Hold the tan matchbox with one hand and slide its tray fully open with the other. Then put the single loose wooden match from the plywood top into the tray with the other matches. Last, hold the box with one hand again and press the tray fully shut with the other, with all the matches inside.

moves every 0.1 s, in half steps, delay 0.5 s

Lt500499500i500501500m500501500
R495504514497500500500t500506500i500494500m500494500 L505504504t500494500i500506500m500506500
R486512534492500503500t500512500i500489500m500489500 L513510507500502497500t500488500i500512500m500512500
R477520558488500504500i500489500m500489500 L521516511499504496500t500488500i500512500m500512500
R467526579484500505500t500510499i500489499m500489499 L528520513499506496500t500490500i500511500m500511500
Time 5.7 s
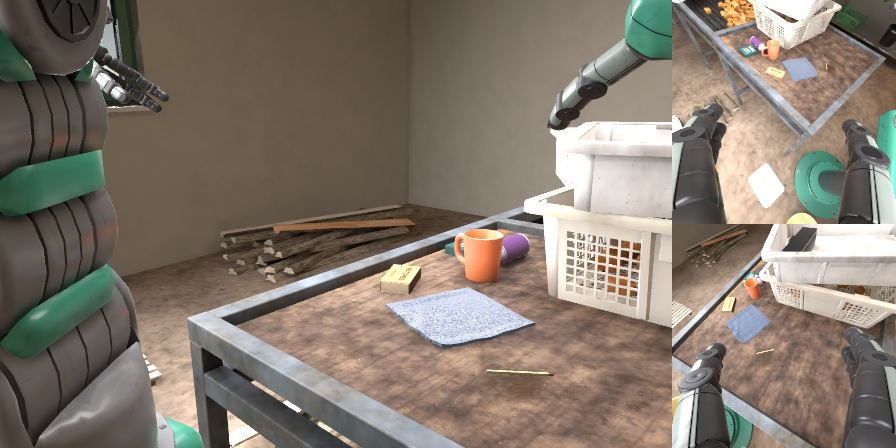C513 R562503359523562575595504468126t500425646i512574647m488574647e493428290 L420497468578562493497492400127t500575645i512426647m488426647e323431433

R465530588481500505500t500507500i500489500m500489500 L536526517501508494500t500493500i500510500m500510500
R464530594481500505500t500506500i500489500m500489500 L542530521502508493500t500495500i500504500m500504500
R464532594481500505500t500505500i500488500m500488500 L544532521501508492500t500495500i500504500m500504500
R462532595479500506500t500506500i500489500m500489500 L547534522499508493500t500503500i500502500m500502500
R463532592479500506500t500507500i500489500m500489500 L547532522499508493500t500493501i500511500m500511500
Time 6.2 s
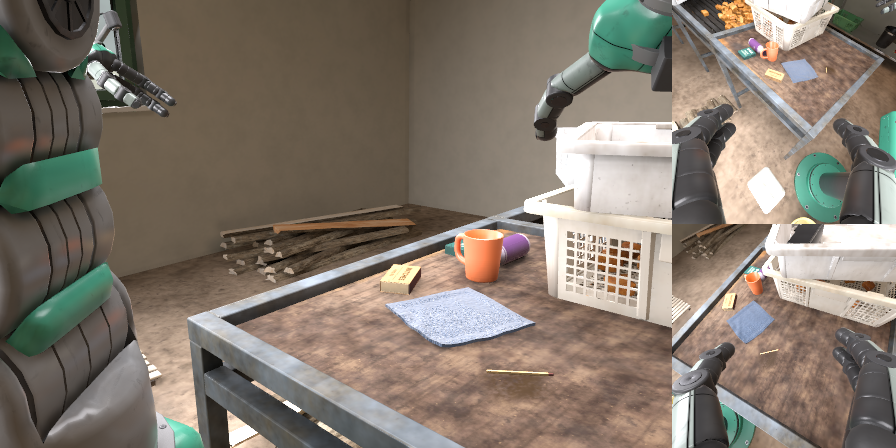C513 R558507369521568571595504468110t500436646i512563647m488563647e494426297 L424500470579560490494492401108t500563646i512438647m488438647e324433437

R464532594481500505500t500508500i500495500m500495500 L546532523501508492500t500499500i500502500m500502500
R464532594481502505500t500509500i500495500m500495500 L544534521501508492500t500494500i500504500m500504500
R464532594481502505500t500509500i500497500m500497500 L546532520501508492500t500500499i500496500m500496500e541534546
R464530594481500505500t500500499i500499500m500499500 L546534523499508493500e547532544
R465530595481500505500t500505499i500493499m500493499 L545534526499508493500e549530543
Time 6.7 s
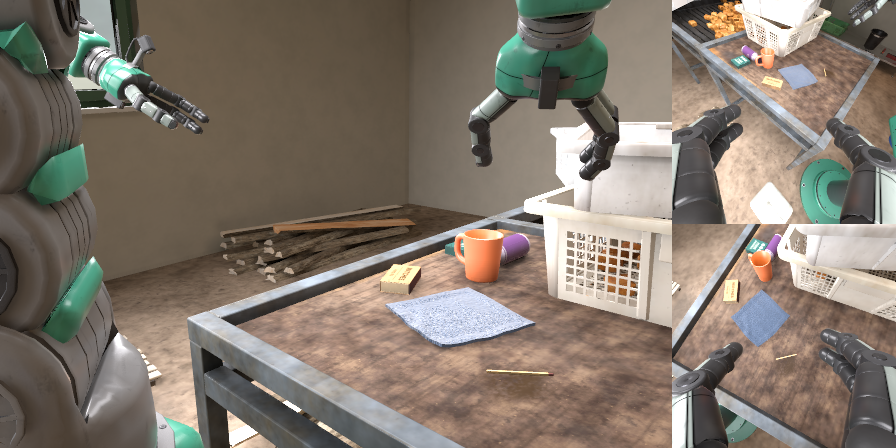C513 R549515394517581556594503467084t500446646i512546647m488546647e494420328 L436508475582555483485492401096t500558646i512446647m488446647e331442452

R464532594482500506500t500502500i500499500m500499500 L546532523501508492500e549530540
R464534594482500506500t500505500i500499500m500499500 L546534520501508492500e552530538
R464530594482500506500t500509500i500495500m500495500 L547530522501508492500e554532537
R464532594482500506500t500502500i500501500m500501500 L547532522501508492500e555536535
R466532593482500506500 L547532522499508493500e559532533
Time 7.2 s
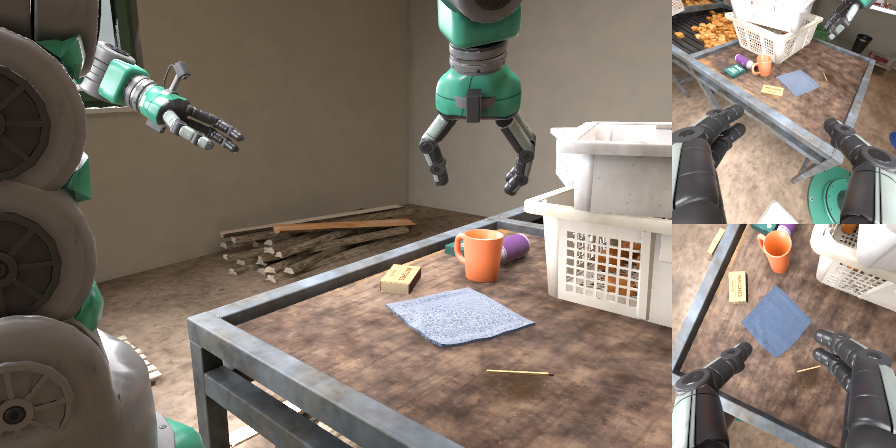C513 R540524420513591539594502466069t500455645i512540647m488540647e488421365 L449517481584549476476493403090t500554646i512448647m488448647e342453465

R468534593482500506500 L546532523499508493500e560534532
R471540586484500505500 L546534520501508492500
R476546577486500505500 L547532524501508492500
R488554563491500505500 L546534520499508493500e566538527
R494560548494500505500 L546532523501506492500e565536525
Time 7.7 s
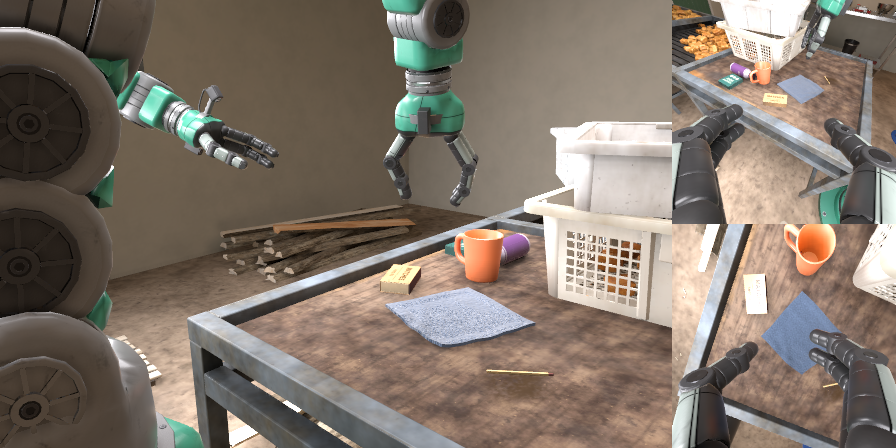C513 R530534446507597521594501466058t500462645i512536647m488536647e480432398 L462526487585543469467496406091t500554646i512447647m488447647e358462476

R503562536497502502500 L541530516499508493500
R506562528498502501500 L535522519501506494500
R509556518 L527520512501504494500
R509550511 L520514510502502496500
R505534506 L512510506500502497500
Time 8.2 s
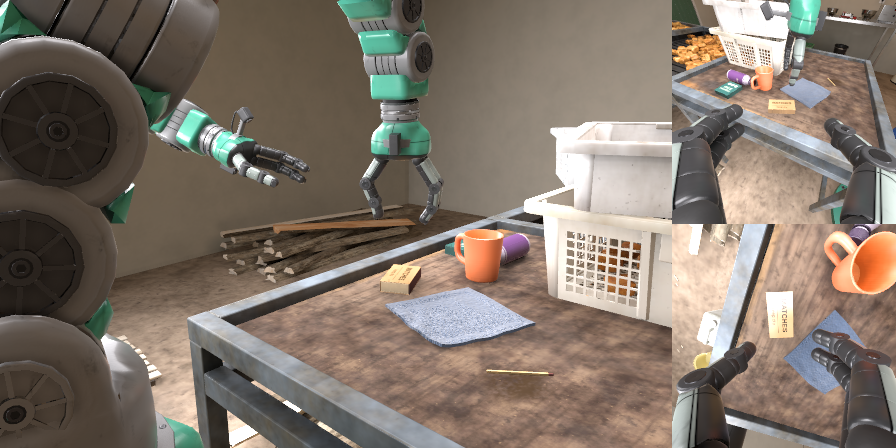C513 R522547467503600506594500466062t500460645i512539647m488539647e483448418 L474535493585537461459498409091t500554646i512447647m488447647e376472483

hold
hold
hold
R500502500
R500518500
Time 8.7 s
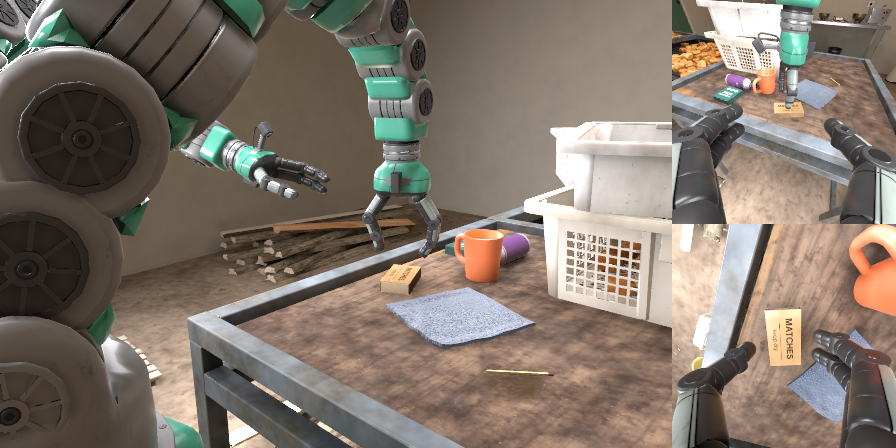C513 R524563473501600504594500465062t500460645i512539647m488539647e491461424 L482540496584533457454500411091t500554646i512447647m488447647e389481486

R499532498
R499536498
R500536500
R500530500
R499524498
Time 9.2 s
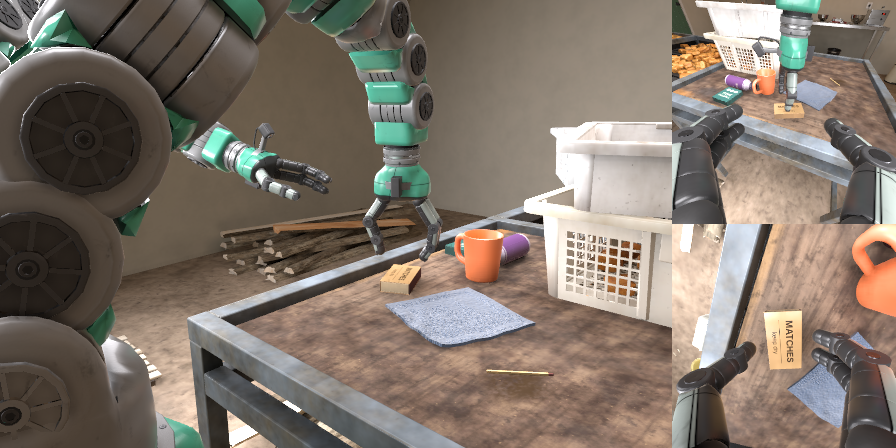C513 R524564473502600505594500465062t500460645i512539647m488539647e491462425 L483541496584532457454500411091t500554646i512447647m488447647e390482487

R499514498
hold
hold
Rt500503500i500497500m500497500
Rt500505500i500495500m500495500
